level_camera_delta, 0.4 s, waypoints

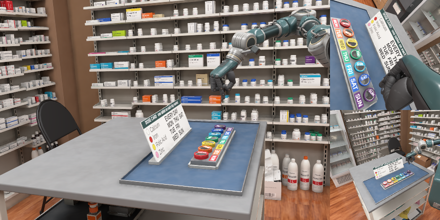R 207 220 1242, 1 100 2, -94 1 -35, 0, tips 21 44 80, 17 46 124, 6 44 74, -10 40 66, -22 38 60. Base. Camera 379, -1 21 98, 100 5 0

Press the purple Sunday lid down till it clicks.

R500499499500500500530t496470544i501546504m498522543r498513541l500501527
